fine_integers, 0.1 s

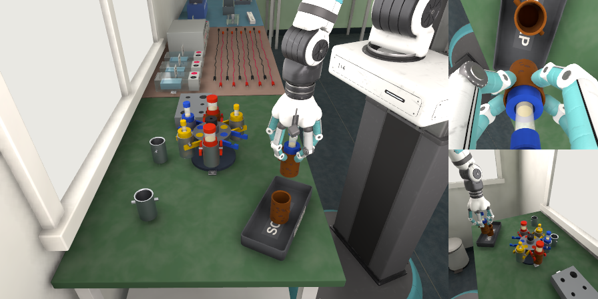R 373 75 158, 0 -1 -100, 2 -100 1, 38, tips 0 -26 145, 26 -8 146, 17 23 146, -16 21 146, -25 -8 146. Base. Camera 730 601 615, -27 -76 -59, -94 35 -3
37347,7520,15839,31321,247,-9,3832,0,-2647,14549,2626,-761,14606,1663,2260,14608,-1636,2142,14560,-2453,-784,14556,0,0,0

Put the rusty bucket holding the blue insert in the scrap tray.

37109,8115,15468,31383,-32,32,2370,0,321,12699,-1525,299,11507,-809,-1177,11647,879,-1025,11665,1147,515,11756,-9,-24,1
